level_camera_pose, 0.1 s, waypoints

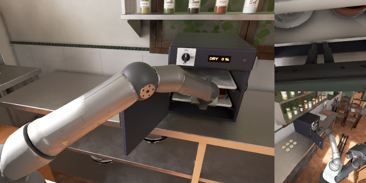R 319 470 760, 20 69 70, 96 0 -28, 13. Base. Camera 570, -1 46 89, 100 2 0
R580618440520569570596500472013 B500500500

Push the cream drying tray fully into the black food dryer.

R578616434520568570596501472029 B500501500
